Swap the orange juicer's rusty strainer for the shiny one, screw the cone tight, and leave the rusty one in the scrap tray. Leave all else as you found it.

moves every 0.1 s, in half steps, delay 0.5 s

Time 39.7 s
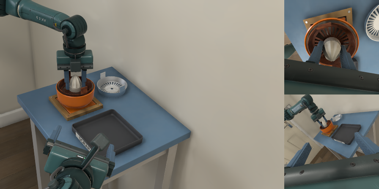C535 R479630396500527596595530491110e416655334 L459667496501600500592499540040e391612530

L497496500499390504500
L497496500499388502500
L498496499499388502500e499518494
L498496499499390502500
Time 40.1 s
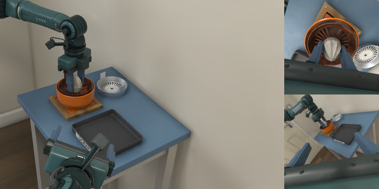C535 R479630396500527596595530491110e416655334 L459667496501600500542499591040e391613530

L498496499499390502500
L498494499499388502500
L500494497500388500500
L500500497502390501500
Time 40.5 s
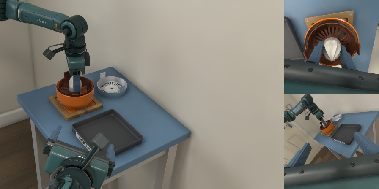C535 R479630396500527596595530491110e416655334 L459667496501600501462500592040e391615529

L501500498502390501500
L501500498500388500500
L501500498500390500500
L501500498500418500500
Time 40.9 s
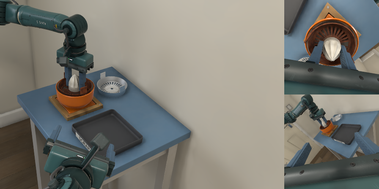C535 R479630396500527596595530491110e416655334 L458666496500600500406500535040e391619528

L501500498500460500500
hold
hold
R502502504500500500460 L501496498
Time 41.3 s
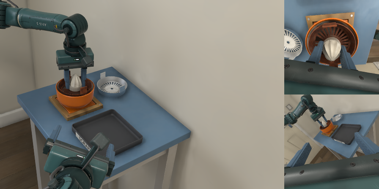C535 R479630396500527596595530491110e416655334 L458666496499600501411500455040e391622527

R518510523494504501460 L501482498
R537520544487510501460 L501466498
R552530565482516502460 L501454498
R560534578479518502460 L499448504
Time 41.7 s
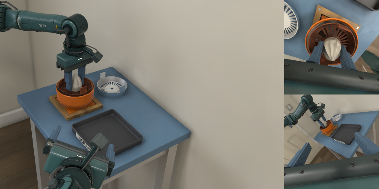C535 R479630396500527596595530491110e416655334 L458666496499600500434500425040e391624526

R557532588478518504460 L494446525500498500500
R548530594478518504460 L487456549500494500500
R536524600479518502462 L481476575498490499500e464474543
R527518603480518500500e585472519 L476494589498488499500e455480546
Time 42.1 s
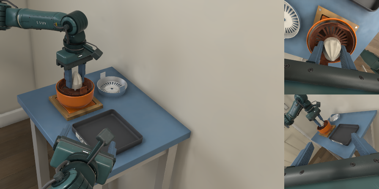C535 R484633402505532594594530485086e421654334 L458661496499600500434500425040e392621526

R519514604482516502500e588476536 L474502595500486500500
R509512607482516502500e589482554 L475504593501486498500
R496510605482516502500e581496576 L478504585501488498500
R483506603482516502500e569510599 L481502575500490500500
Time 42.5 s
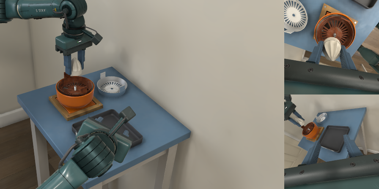C535 R495639422515547587591528469050e437649334 L456651503500600500436500423040e388616532

R467502602482516502500e556518617 L485500558500492500500
R454500598482516502500e547518627 L489500543500494500500
R441496588480516500500e534512631 L494502523
R433494580479516502500e522506634 L499500509
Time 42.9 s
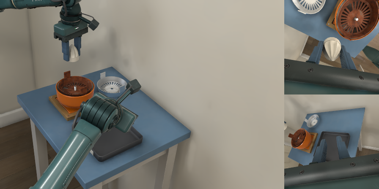C535 R499642441523557579587525457026e451645341 L452651521501600500443500418040e380614538

R421492569479518502500e522488627
R413494553476520503500e530462615
R408496532474520501500e531444604
R411502517473522503500e523440595
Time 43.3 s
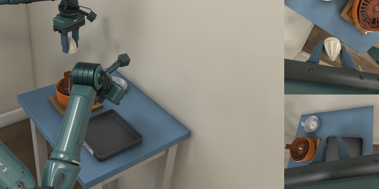C535 R492643463531567567580519444026e464648364 L448651534501600499448500415040e375614542

R436526513479518502500e513454564
R467548515486510502500e509470529
R497554515493504503500e513482499
R511546513e514484488
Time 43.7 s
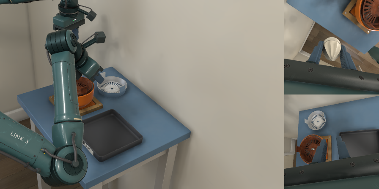C535 R476642478538577551571511431026e469645392 L448652535501600500448500414040e374614542

R510526507
R503508502
hold
hold
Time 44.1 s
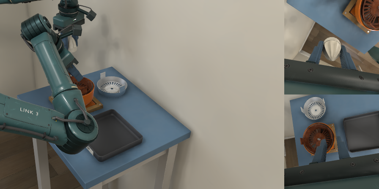C535 R462647482542584533562500422026e473635406 L448651535501600500448500414040e374613542

R506512502500500500494e506490495
R511524505e511482491
R514528508e513478492
R513526509e512480494
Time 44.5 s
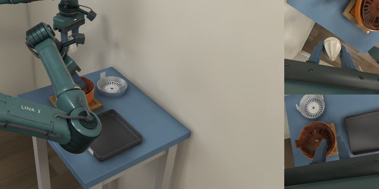C535 R463653483542585533562500421026e475633404 L448651535501600500448500414040e374614542

R511522508e505492496
R510520507e501498498
R506514505
R503504502501502498500
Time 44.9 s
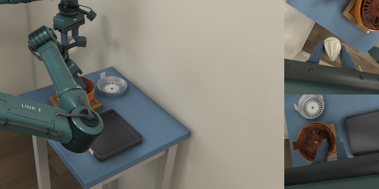C535 R465656484542585532562500421020e476631403 L448651535501600500448500414040e374613542

hold
R498500499500500500481
hold
hold
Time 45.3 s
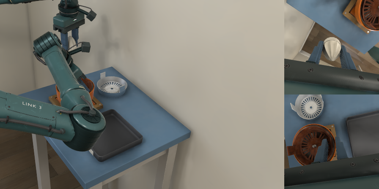C535 R467661486542585533562500421020e477629402 L448652535501600500448500414040e374614542

hold
R500500500
hold
hold
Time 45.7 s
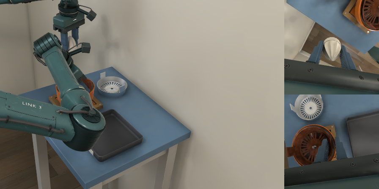C535 R467661486542585532561500421014e477629402 L448651535501600500448500414040e374614542

R500486500
R500470500
R502460501e510470510
R502462497e516460502
R516466482502496501500e519464477
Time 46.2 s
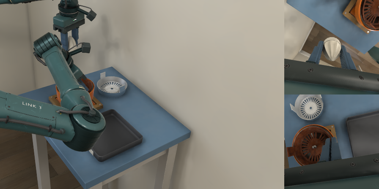C535 R467661486542585533561500421002e477629402 L448651535501600500448500414040e374614542

R531474463502492501500
R550486445502490501500
R560498430500488500500
R564508425500486500500
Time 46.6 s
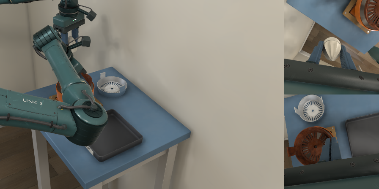C535 R467654486542585532561499421002e479624404 L448652535501600500448500414040e374614542

R564518425500486500500
R561532428500490500500
R557546435500494500500
R551554443500496500500
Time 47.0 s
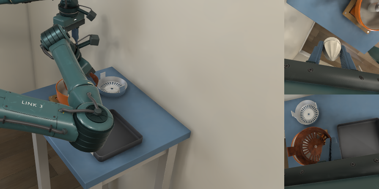C535 R475651477540585535566500425002e482620393 L448652535501600499448500414040e374614542

R542554452
R530544462500498500500
R523532472
R510518485
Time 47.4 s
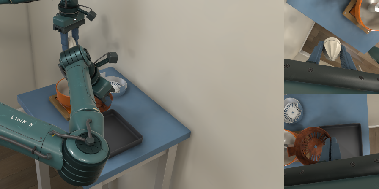C535 R489656461537585539573500431002e482618369 L448651535501600499448500414040e374614542

R503506495
hold
hold
R500502500
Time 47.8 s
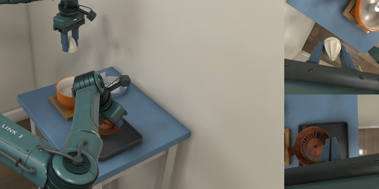C535 R497666452536585539574500433002e478618356 L448651535501600500448500414040e374614542

R499506502
R499510502
R500512500
R498512499
R498510499
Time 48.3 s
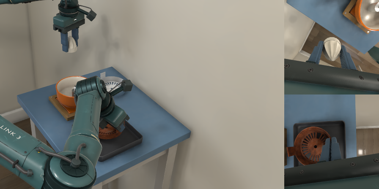C535 R498668451536585539574500433002e477618354 L448652535501600500448500414040e374614542

R500510500
R500510500
R500510500
R500510500
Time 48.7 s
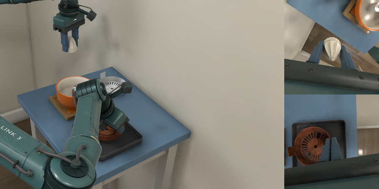C535 R498670451536585539574500433002e477619355 L448652535501600500448500414040e374614542

R500512500
R500512500
R500512500
R500498500
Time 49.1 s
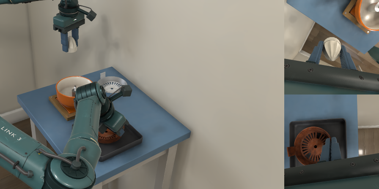C535 R498672451536585539574500433002e477620355 L448652535501600500448500414040e374614542

hold
hold
hold
hold
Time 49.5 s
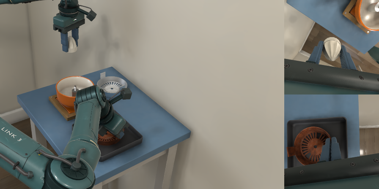C535 R498675451536585540574500433002e477621355 L448651535501600500448500414040e374614542

hold
R500500500500500500515
hold
hold
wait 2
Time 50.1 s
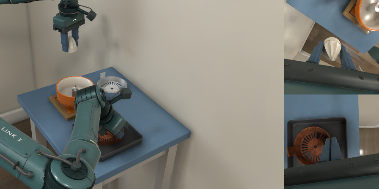C535 R498674451536585539574500433002e477621355 L448652535501600500448500414040e374614542

hold
R491476491
R485452490500500500509
R484444516
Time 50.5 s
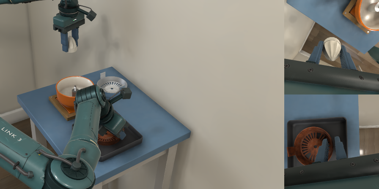C535 R498674451536585539574500433017e477621355 L448651535501600500448500414040e374614542

R487454549
R492466580499502502500
R494478597500504500500
R493488603500504500500
R493494603500504500500e511510609
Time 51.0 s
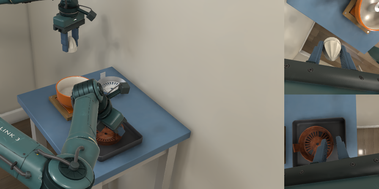C535 R496668450536585539574500433026e477619353 L448651535501600500448500414040e374614542

R494498604500504500500
R494498604501504498500
R493498603
R494500601500502500500
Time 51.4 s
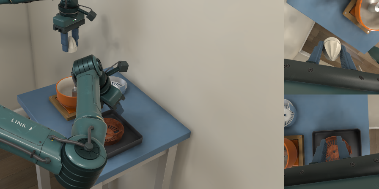C535 R494661467537585539573500431026e481622369 L448652535501600500448500414040e374614542

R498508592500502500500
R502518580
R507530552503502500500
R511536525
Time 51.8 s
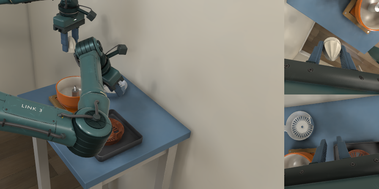C535 R492661490538585537571500429026e481624393 L448652535501600500448500414040e374614542

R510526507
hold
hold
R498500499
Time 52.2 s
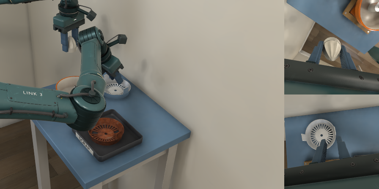C535 R492664510538585537569500428026e475624415 L448652535501600500448500414040e374614542

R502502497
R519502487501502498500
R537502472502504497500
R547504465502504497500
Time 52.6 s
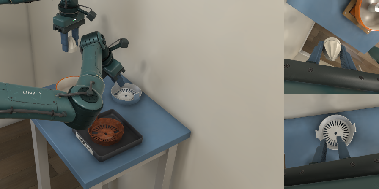C535 R494667511538585537569500428026e474625415 L448651535501600500448500414040e374614542

R550504462503504495500
R542502469503504495500
R532502476
R518500488
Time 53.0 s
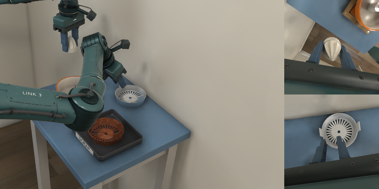C535 R496668509539584537569500427026e475625414 L448652535501600499448500414040e374614542

R508500496
hold
hold
R513500489501504498500
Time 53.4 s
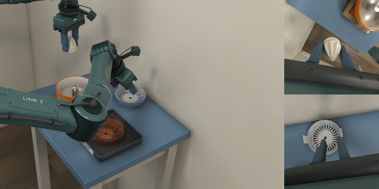C535 R506668502543582538566500425026e478625406 L448651535501600500448500414040e374614542

R524498480501506498500
R519498484
R506500495500502500500
R500500500
hold
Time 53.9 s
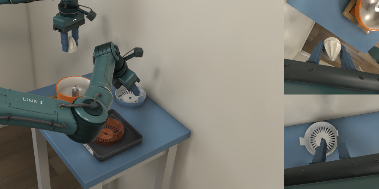C535 R507668500543582538566500425026e478625404 L448652535501600500448500414040e374614542

R502502501500500500494
R505512503
R510522507499500502500
R511526508
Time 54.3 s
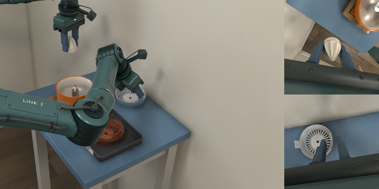C535 R511668498544582537564500423026e479625403 L448651535501600500448500414040e374614542

R511524508500498500500
R509522509
R509518509
R506512505
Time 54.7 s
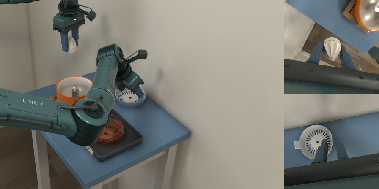C535 R511669498545582537564500423020e479626403 L448651535501600500448500414040e374614542

hold
hold
R500498500500500500480
hold
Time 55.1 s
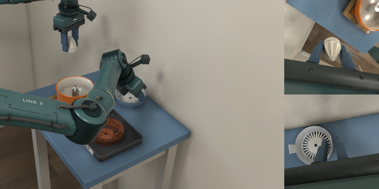C535 R514674500544582537565500424020e477627406 L448651535501600500448500414040e374614542

hold
hold
hold
hold
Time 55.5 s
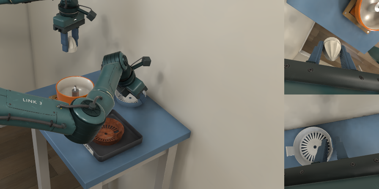C535 R514676501544582537565500424020e477627407 L448651535501600500448500414040e374614542

hold
hold
R496478499
R490452497
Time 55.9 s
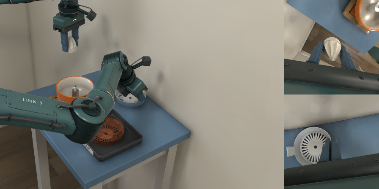C535 R514675501544582537565500424002e477627407 L448651535501600500448500414040e374614542

R470428493
R451422487
R434424482
R422432478
R410452475
R401474470
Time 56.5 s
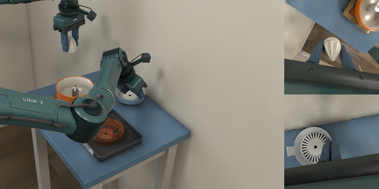C535 R513671500544582537565500424002e478626406 L448652535501600499448500414040e374614542

R396490470
R398498471e497506505
R409502476
R427502482
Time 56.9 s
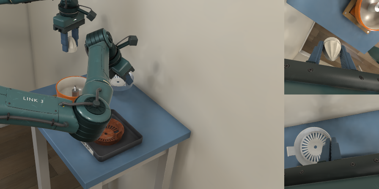C535 R500655497544582537565500424002e480621402 L448652535501600499448500414040e374614542

R452512488
R476520493
R490516497
R496506499
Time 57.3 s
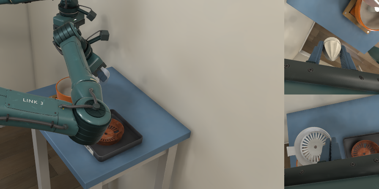C535 R479652490544582537565500424002e480623401 L448652535501600499448500414040e374614542

hold
R500500500
hold
R500504500
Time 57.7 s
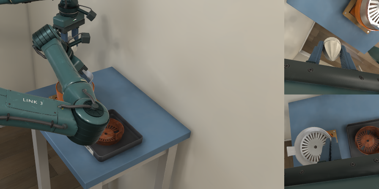C535 R468654487544582537565500424002e479625402 L448651535501600500448500414040e374614542

R500508497
R500510497
R500510500
R500510500
R500512500
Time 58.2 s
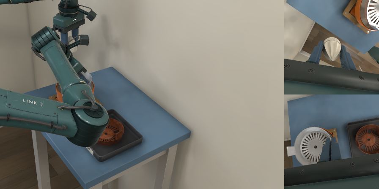C535 R467655487544582537565500424002e479625402 L448651535501600500448500414040e374614542

R500512500
R500512500
R500510500
R500510500
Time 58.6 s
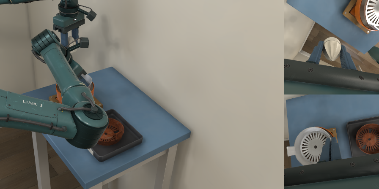C535 R467657487544582537565500424002e479627402 L448652535501600500448500414040e374614542

R500510500
R500512500
hold
R500500500500500500500
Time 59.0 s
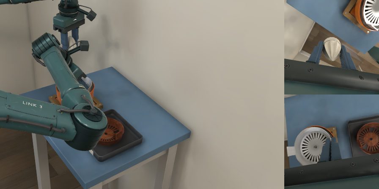C535 R467660487544582537565500424002e478627401 L448652535501600500448500414040e374614542

hold
hold
hold
hold
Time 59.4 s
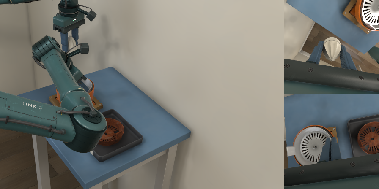C535 R467661487544582538565501424002e478628401 L448651535501600500448500414040e374614542

hold
R498500499498500499516
hold
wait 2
R500498500
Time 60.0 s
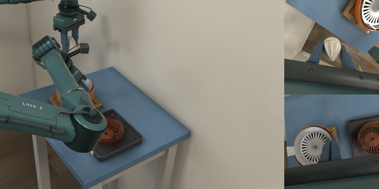C535 R467661487544582537565500424002e478628401 L448652535501600500448500414040e374614542

R494478495
R487454488 L501500498
R498446482 L506500477500504500500
R520450475 L512500449500506500500
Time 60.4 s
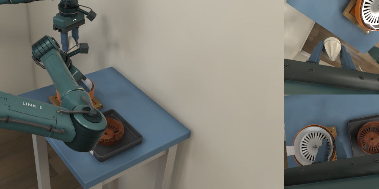C535 R467661487544582537565500424018e478628401 L448651535501600500448500414040e374614542

R555468471 L519498422500510500500
R585484470 L523498406500512500500
R601494469501502498500 L526500398502514501500
R604496469 L527500397502514501500
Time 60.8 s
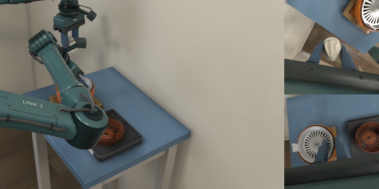C535 R466654484544582537565500424018e479625401 L448652533501600499447500415040e375614541

R603496470501500498500 L525504407500514500500
R601496469 L520510421498512499500
R597496471501500498500 L513528448
R587496474502500497500 L507544473499502502500
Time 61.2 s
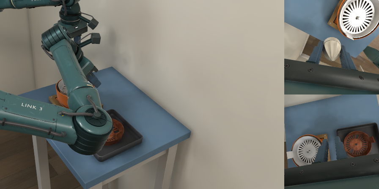C535 R479649479544582537564499424018e482622393 L452651517501600500442500419040e380615538

R571496480 L501548491
R552498486 L501540498
R529498491 L500524500
R510500497
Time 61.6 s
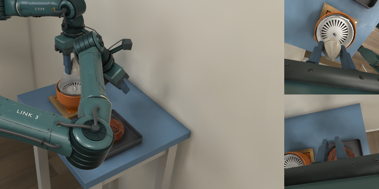C535 R501648472545581537564499423018e483619380 L458653498501600500434501425040e390616530

hold
L499500502
hold
L500502500
